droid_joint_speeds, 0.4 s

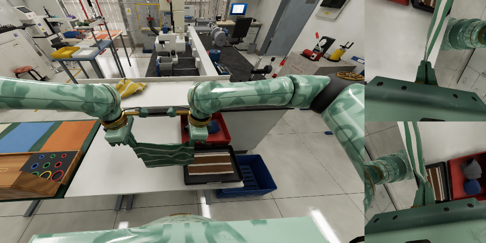R joints 91 28 -95 116 115 -95 26, 365 -55 288, -1 11 -99, 100 0 -1, 2. L joints 110 45 -117 123 115 -78 6, 369 170 289, 0 -9 -100, -100 0 0, 2. Torso joints 451. Base. Head -3 48. Camera 112 -6 687, 67 -3 -74, -5 -100 0

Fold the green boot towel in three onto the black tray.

[0.00, 0.01, 0.00, 0.01, 0.00, 0.00, 0.00, 1.00, 0.00, 0.00, 0.01, 0.00, 0.00, 0.01, 0.00, 1.00, 0.000, 0.000, 0.000, 0.000, 0.00, 0.00]
